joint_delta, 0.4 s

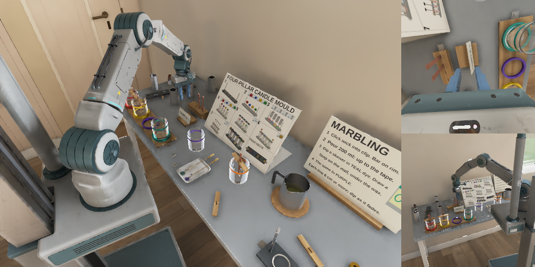R joints -50 54 -7 74 7 54 -53, 495 451 162, 0 -2 -100, -100 -8 0, 30. Torso joints 603. Base. Camera 136 -510 784, 32 69 -65, 90 -44 -2

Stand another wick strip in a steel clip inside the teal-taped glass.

R539583516315486592449501 B500500500
